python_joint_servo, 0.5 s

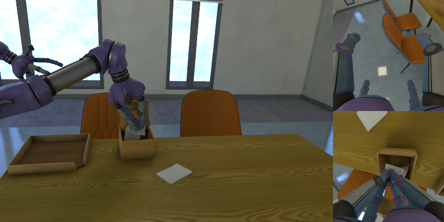R joints 26 8 84 38 -110 -68, 705 -351 116, 33 -11 -94, -18 97 -17, 2, tips 0 -10 184, 11 -2 184, -1 11 184, -13 3 182. L joints 0 33 103 78 -61 105, 651 314 159, 68 -45 -58, -21 -88 43, 195, tips 0 110 179, 110 0 179, 0 -110 179, -110 0 179. Camera 143 -1023 469, 69 65 -33, 70 -71 5
right.servo_j([0.458, 0.145, 1.462, 0.662, -1.927, -1.189])
right.gripper.move(0.002)
right.move_thumb(0.000, -0.010, 0.184)
right.move_index(0.011, -0.002, 0.184)
right.move_middle(-0.001, 0.011, 0.184)
right.move_ring(-0.013, 0.003, 0.182)
left.servo_j([0.005, 0.584, 1.792, 1.355, -1.073, 1.841])
left.gripper.move(0.195)
left.move_thumb(0.000, 0.110, 0.179)
left.move_index(0.110, 0.000, 0.179)
left.move_middle(0.000, -0.110, 0.179)
left.move_ring(-0.110, 0.000, 0.179)

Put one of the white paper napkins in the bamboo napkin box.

right.servo_j([0.597, 0.222, 1.126, 0.992, -1.968, -1.225])
right.gripper.move(0.000)
right.move_thumb(0.000, 0.010, 0.173)
right.move_index(-0.015, 0.000, 0.170)
right.move_middle(0.000, -0.013, 0.171)
right.move_ring(0.010, 0.000, 0.169)
left.servo_j([0.005, 0.584, 1.792, 1.356, -1.073, 1.840])
